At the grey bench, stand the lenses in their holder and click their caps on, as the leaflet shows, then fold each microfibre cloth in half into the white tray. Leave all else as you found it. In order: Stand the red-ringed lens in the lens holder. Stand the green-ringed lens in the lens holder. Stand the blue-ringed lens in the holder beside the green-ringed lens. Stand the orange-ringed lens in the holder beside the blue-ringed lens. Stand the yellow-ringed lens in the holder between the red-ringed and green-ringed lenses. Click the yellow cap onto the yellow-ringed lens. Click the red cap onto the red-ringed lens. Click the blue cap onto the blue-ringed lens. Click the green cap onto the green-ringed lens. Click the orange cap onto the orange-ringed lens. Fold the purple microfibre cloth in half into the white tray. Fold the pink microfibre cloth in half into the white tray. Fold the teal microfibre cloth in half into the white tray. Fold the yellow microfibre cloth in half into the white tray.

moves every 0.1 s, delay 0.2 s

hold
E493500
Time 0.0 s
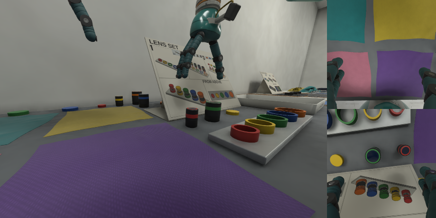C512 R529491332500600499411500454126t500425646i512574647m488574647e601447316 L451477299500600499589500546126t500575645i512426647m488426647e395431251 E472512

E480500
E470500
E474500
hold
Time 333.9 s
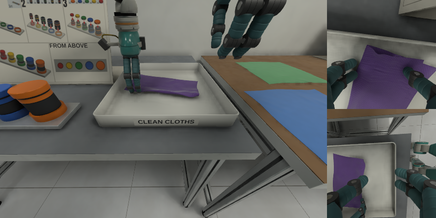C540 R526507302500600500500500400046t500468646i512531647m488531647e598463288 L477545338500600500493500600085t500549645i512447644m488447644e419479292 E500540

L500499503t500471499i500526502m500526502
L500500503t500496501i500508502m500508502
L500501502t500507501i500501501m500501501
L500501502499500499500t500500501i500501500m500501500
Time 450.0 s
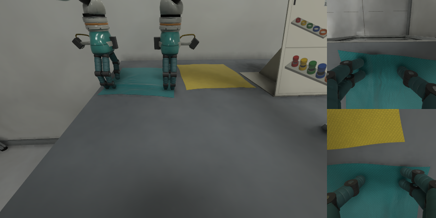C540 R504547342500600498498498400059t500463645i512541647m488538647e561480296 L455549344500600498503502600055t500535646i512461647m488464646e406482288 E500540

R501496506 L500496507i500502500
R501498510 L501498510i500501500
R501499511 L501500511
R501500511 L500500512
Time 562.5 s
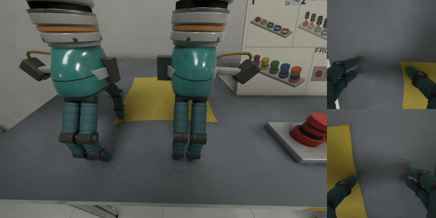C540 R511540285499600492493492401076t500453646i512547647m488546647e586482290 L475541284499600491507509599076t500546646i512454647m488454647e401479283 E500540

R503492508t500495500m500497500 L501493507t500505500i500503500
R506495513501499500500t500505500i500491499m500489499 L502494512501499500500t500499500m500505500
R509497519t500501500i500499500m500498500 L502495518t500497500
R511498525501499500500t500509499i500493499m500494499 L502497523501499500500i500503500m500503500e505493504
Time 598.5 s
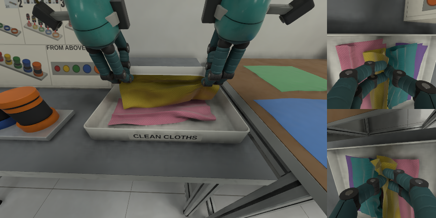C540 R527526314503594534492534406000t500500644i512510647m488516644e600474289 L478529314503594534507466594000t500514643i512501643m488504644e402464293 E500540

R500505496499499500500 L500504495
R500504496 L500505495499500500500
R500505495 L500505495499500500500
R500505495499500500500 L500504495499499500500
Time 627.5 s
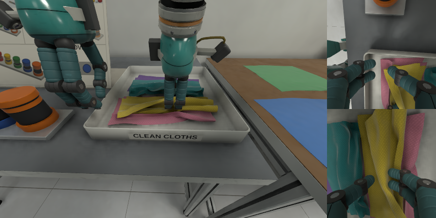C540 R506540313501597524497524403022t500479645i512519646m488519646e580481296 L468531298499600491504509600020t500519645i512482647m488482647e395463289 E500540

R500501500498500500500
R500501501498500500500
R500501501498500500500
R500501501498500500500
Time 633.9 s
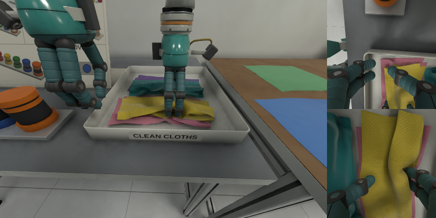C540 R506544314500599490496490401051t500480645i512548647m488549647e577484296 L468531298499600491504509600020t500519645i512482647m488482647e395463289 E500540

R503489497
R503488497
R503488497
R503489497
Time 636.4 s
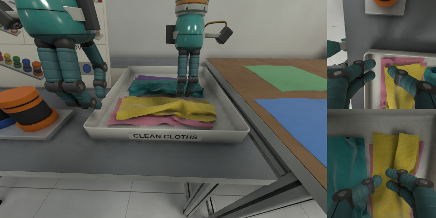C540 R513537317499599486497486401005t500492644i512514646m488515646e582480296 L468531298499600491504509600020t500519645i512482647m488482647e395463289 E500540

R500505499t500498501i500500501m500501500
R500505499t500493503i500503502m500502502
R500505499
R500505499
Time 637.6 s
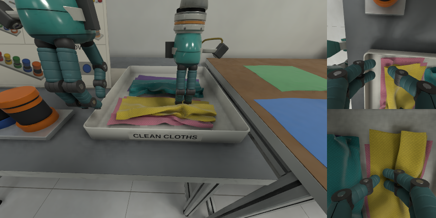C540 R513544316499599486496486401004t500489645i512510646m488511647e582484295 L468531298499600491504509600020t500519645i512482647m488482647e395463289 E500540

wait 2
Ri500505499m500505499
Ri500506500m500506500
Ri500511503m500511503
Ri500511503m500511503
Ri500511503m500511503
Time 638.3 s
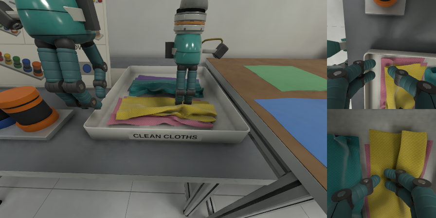C540 R513544316499599486496486401007t500489645i512513646m488514646e582484295 L468531298499600491504509600020t500519645i512482647m488482647e395463289 E500540

Ri500510501m500509501
Ri500509501m500509501
Ri500509500m500508500
Ri500509500m500508500
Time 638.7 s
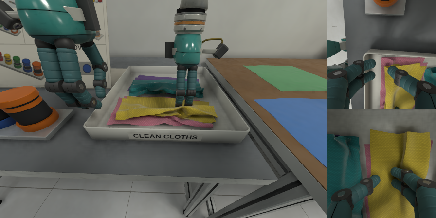C540 R513544316499599486496486401021t500489645i512527649m488527650e582484295 L468531298499600491504509600020t500519645i512482647m488482647e395463289 E500540

Ri500508500m500507499
Ri500509500m500507499
Ri500508499m500507499
Ri500508499m500508499
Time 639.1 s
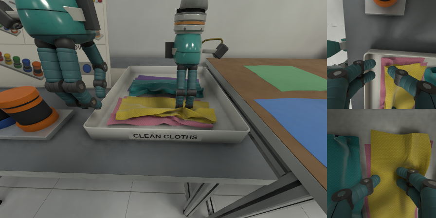C540 R513544316499599486496486401030t500489645i512536649m488536649e582484295 L468531298499600491504509600020t500519645i512482647m488482647e395463289 E500540

Ri500508499m500508499
Ri500508499m500508499
Ri500508499m500508499
Ri500508498m500508498
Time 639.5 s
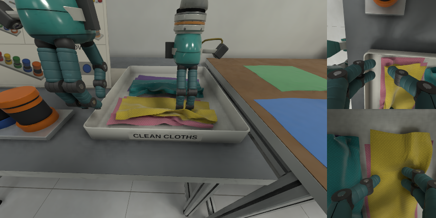C540 R513544316499599486496486401039t500489645i512545648m488545648e582484295 L468531298499600491504509600020t500519645i512482647m488482647e395463289 E500540

hold
hold
hold
hold
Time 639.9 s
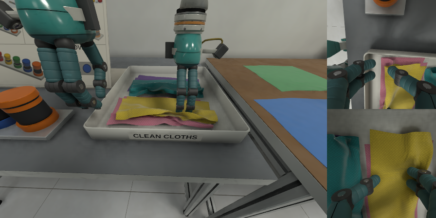C540 R513544316499599486496486401046t500489645i512553647m488553647e582484295 L468531298499600491504509600020t500519645i512482647m488482647e395463289 E500540

hold
Ri500505500m500505500
Ri500502501m500501501
Rm500501501
Ri500501501m500501501
Ri500502501m500502501
Ri500503501m500503501
Ri500504500m500503500
Ri500504500m500504500
Ri500505500m500504500
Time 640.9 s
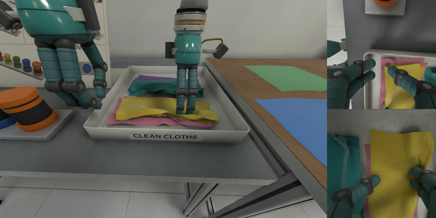C540 R513544316499599486496486401052t500489645i512559648m488558648e582484295 L468531298499600491504509600020t500519645i512482647m488482647e395463289 E500540

Rm500504500
Ri500504500m500504500
Ri500505499m500504500
Ri500505499m500504500
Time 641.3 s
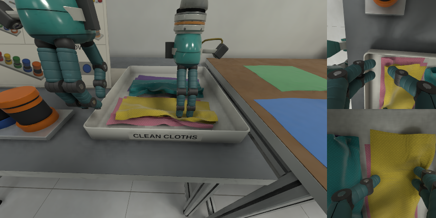C540 R513544316499599486496486401058t500489645i512565648m488563648e582484295 L468531298499600491504509600020t500519645i512482647m488482647e395463289 E500540

Ri500505499m500504499
Ri500504499m500505499
Ri500504499
Ri500504499m500504499
Rm500504499
Ri500504499
Rt500487502i500491502m500491502 Lt500502500i500497500m500498500
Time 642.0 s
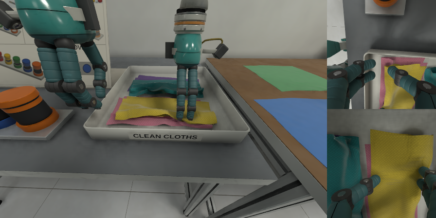C540 R513544316499599486496486401065t500490645i512573647m488571647e582484295 L468531298499600491504509600020t500519645i512482647m488482647e395463289 E500540

R500496499t500451499i500481501m500482501 L500496500t500511500i500489500m500489500
R500489500t500442496i500486500m500487500 L500491500t500519500i500481500m500481500
R501484500t500444491i500490499m500491499 L500488500t500525500i500475500m500475500
R501480499t500479495i500497499m500497499e502486503 L501487500t500527500i500473500m500473500
R502479498t500504502 L501486500t500520500i500479500m500479500
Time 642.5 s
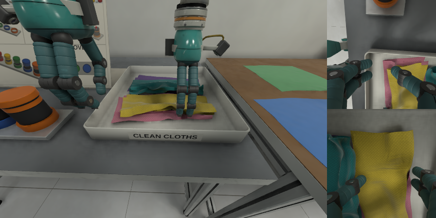C540 R513542316500599486496486401089t500452646i512559648m488558648e582483295 L468529298499600491504509600039t500529646i512473647m488473647e395462289 E500540

R503479497t500514505 L502485501m500487499
R505477494501500500500t500512504 L503484502501500500500
R508473491503500500500 L504483502
R511470486504499500500 L505481502502499500500
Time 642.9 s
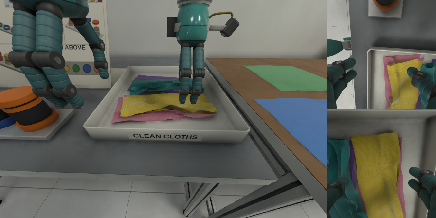C540 R514533315500599486497486401101t500437644i512556647m488555647e584477296 L468523298499600492504509600091t500555646i512446647m488447647e395459289 E500540

R512467483504499500500 L507478504503499500500
R513465483504499500500 L508477504503499500500
R514465484504499500500 L508478504503499500500
R513468485503499500500 L507481504502499500500
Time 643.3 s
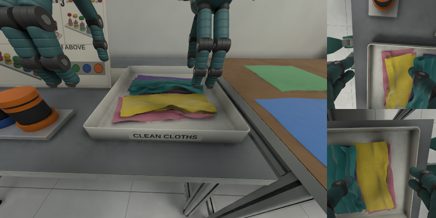C540 R518519309500600493498493400095t500443646i512556647m488555647e590471295 L471514299500600495503505600095t500556646i512445647m488444646e397454289 E500540

R510474486502499500500 L506484503502499500500
R508480489502499499500e507482496 L505487503
R506485493e506482497 L504489502501500500500
R503492496501500500500e504489498 L502494501
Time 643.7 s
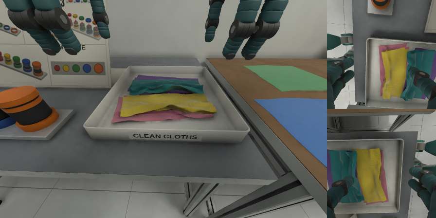C540 R523505303499600499499499400095t500443646i512556647m488555647e596463293 L474505301500600499501501600095t500556646i512445647m488444646e400450291 E500540

R501498499500500500500
L500499501
hold
R500501500t500499500i500498500m500498500
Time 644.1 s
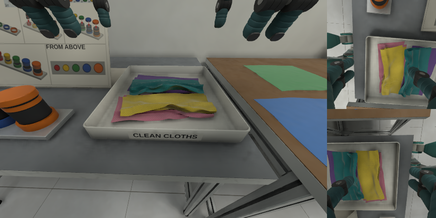C540 R525501301500600500500500400095t500443646i512556647m488555647e598457292 L475502301500600500501500600095t500556646i512445647m488444646e401448291 E500540

R499504502t500508500i500490500m500490500
R497508504499500500500t500510500i500488500m500489500
R496511505498501500500t500511500i500488500m500489500
R496511506t500507500i500488500m500488500
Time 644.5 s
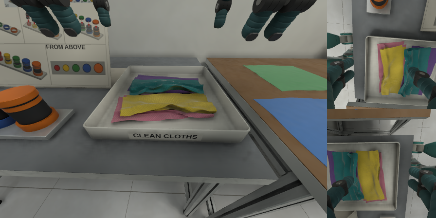C540 R525502301500600500500500400092t500444646i512553647m488553647e598458292 L475502302500600500501500600095t500556646i512445647m488444646e401448291 E500540

R496511506499500500500t500505500i500488500m500488500
R496511505499500500500t500505500i500488500m500488500
R496511505499500500500t500507500i500488500m500488500
R497511506499500500500t500511500i500488500m500488500
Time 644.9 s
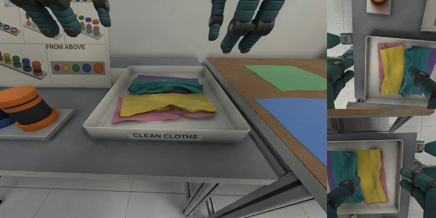C540 R523507304500600497499497400063t500456646i512536647m488536647e595462293 L475502302500600500501500600095t500556646i512445647m488444646e401448291 E500540

R497511506499500500500t500512500i500488500m500487500
R497511506499501500500t500512500i500487500m500487500
R496511505498501500500t500512500i500489500m500488500
R496511505t500513500i500494500m500494500
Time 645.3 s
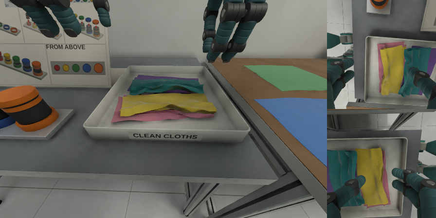C540 R522511306500600496499496400041t500466646i512524647m488524647e594464294 L475502302500600500501500600095t500556646i512445647m488444646e401448291 E500540

R496511506499500500500t500513500i500496500m500496500
R496511506t500503499i500496499m500496499
R496511506499500501500t500508496i500491497m500491497
R497511506t500502499i500498499m500498499
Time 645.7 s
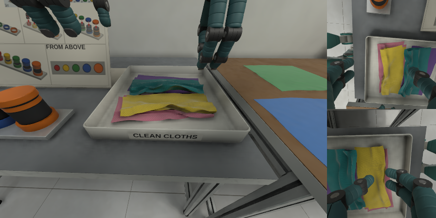C540 R520516309500600493498493400016t500481646i512514647m488514647e592467294 L475502302500600500501500600095t500556646i512445647m488444646e401448291 E500540

R497511505499501500500t500509498i500496498m500496498
R496510505498501500500t500512496i500493497m500493497
R496510506t500513495i500492496m500492496
R497511506499500500500t500496503i500505502m500506502
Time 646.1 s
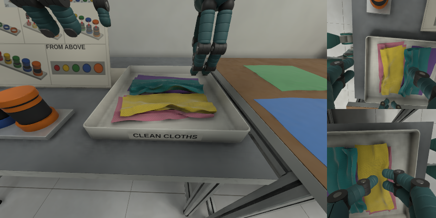C540 R518521311500600492497492400005t500486644i512509645m488509645e590470295 L475502302500600500501500600095t500556646i512445647m488444646e401448291 E500540

R497511505499500500500
R497511505499500500500
R497511505499500500500
R497511505499500500500
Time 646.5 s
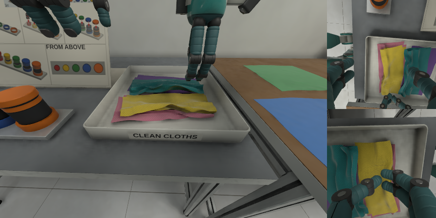C540 R517526313499599489497489401002t500490644i512509645m488509645e588473296 L475502302500600500501500600095t500556646i512445647m488444646e401448291 E500540

R498511504499500500500
R499510503
R499509503
R499509503
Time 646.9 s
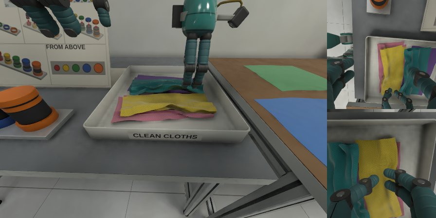C540 R516531316500599487497487401008t500487646i512512646m488513646e585476296 L475502302500600500501500600095t500556646i512445647m488444646e401448291 E500540

R499510502
R500510501
R500510502
R500510502
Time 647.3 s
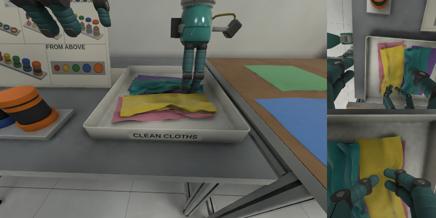C540 R515535317499599487497487401008t500487646i512512646m488513646e585478296 L475502302500600500501500600095t500556646i512445647m488444646e401448291 E500540

R500508501
R500507501
R500506501
R501506501
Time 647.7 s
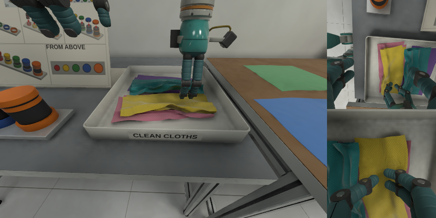C540 R515539317499599487497487401008t500487646i512512646m488513646e584480295 L475502302500600500501500600095t500556646i512445647m488444646e401448291 E500540

R500505501
R500505500
R500505500
R500506500
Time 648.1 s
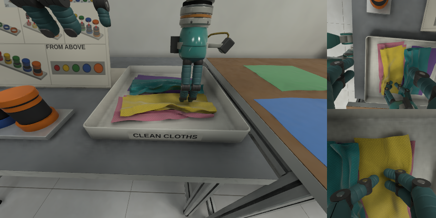C540 R515542318499599487497487401008t500487646i512512646m488513646e584481295 L475502302500600500501500600095t500556646i512445647m488444646e401448291 E500540

hold
hold
Rt500499500
hold
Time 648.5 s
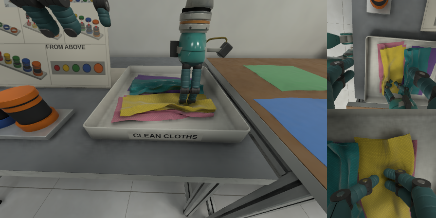C540 R515543318499599487497487401008t500487645i512512646m488513646e584482295 L475502302500600500501500600095t500556646i512445647m488444646e401448291 E500540

R500501498i500501500
R500501497i500501501
R500501496
R500501495t500499501i500501501
R500501495
R500501495
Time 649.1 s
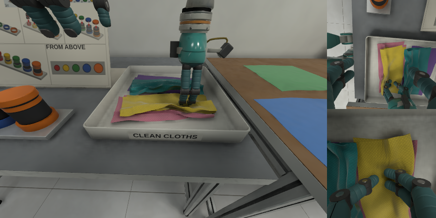C540 R515544317499599487497487401008t500487645i512512647m488513646e584482295 L475502302500600500501500600095t500556646i512445647m488444646e401448291 E500540

R500501496i500501500
R500501496t500499500e501497500
R500501495
R501501495
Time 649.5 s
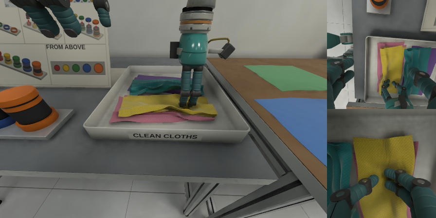C540 R515543315499599488497488401009t500486646i512512647m488513646e585482295 L475502302500600500501500600095t500556646i512445647m488444646e401448291 E500540

R501501496
R500501496
R500501495i500499500
R500501495
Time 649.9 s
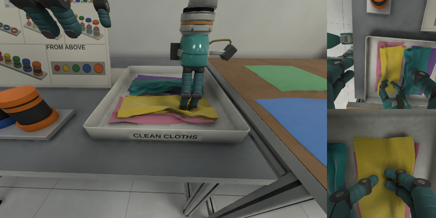C540 R515544313500599488497488401009t500486645i512513647m488513646e586482294 L475502302500600500501500600095t500556646i512445647m488444646e401448291 E500540

hold
R500501499
Ri500501500
hold
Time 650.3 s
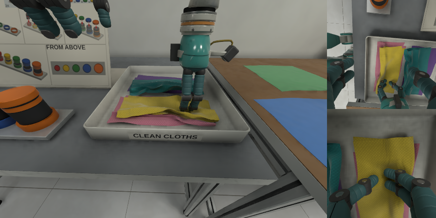C540 R515544311500599488497488401009t500486645i512512647m488513646e586482294 L475502302500600500501500600095t500556646i512445647m488444646e401448291 E500540

Ri500506500m500507501
Ri500511500m500512501
Ri500519504m500519504
Ri500519503m500519503
Ri500519502m500519502
Ri500519501m500519501
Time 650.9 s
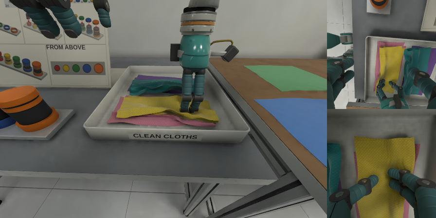C540 R515544311500599488497488401019t500486645i512522647m488523648e586482294 L475502302500600500501500600095t500556646i512445647m488444646e401448291 E500540

Ri500519500m500520500
Ri500520499m500520499
Ri500519497m500520497
Ri500515498m500517497
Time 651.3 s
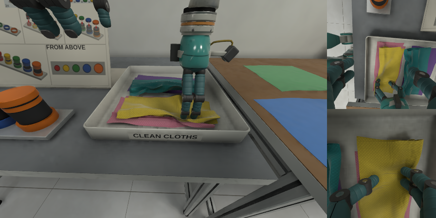C540 R515544311500599487497487401040t500487645i512544650m488544651e586482294 L475502302500600500501500600095t500556646i512445647m488444646e401448291 E500540

Rt500499501i500511498m500513497
Ri500508499m500509498
Ri500507499m500507499
Ri500506499
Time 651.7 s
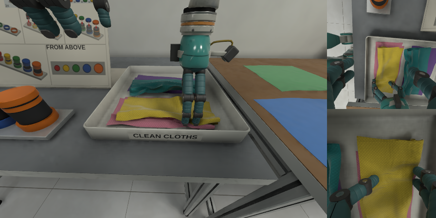C540 R515544311500599487497487401060t500487645i512564648m488565648e586482294 L475502302500600500501500600095t500556646i512445647m488444646e401448291 E500540

Ri500504499
Rm500501500
hold
R500497500
R500492500
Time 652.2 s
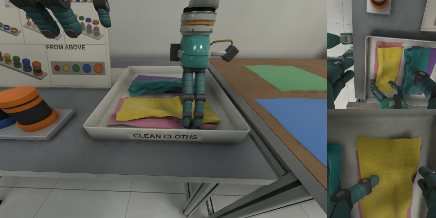C540 R515544311500599488497488401068t500487645i512572647m488573647e586482294 L475502302500600500501500600095t500556646i512445647m488444646e401448291 E500540

R500488502
R500487503
R500486505
R500485507
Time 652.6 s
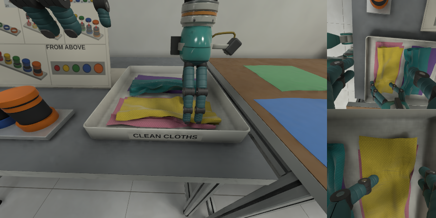C540 R515540311500599487497487401069t500486646i512572647m488573647e586480295 L475502302500600500501500600095t500556646i512445647m488444646e401448291 E500540

R500486507
R500488506
R500492504
hold
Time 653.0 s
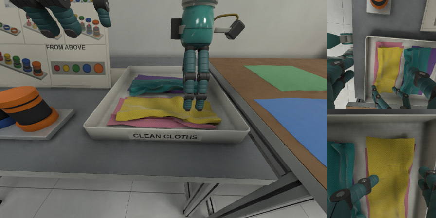C540 R515533314499599487497487401069t500486646i512572647m488573647e586476296 L475502302500600500501500600095t500556646i512445647m488444646e401448291 E500540

hold
R499500506i500497500m500498500
R498499512i500489500m500489500
R497499514i500488500m500488500
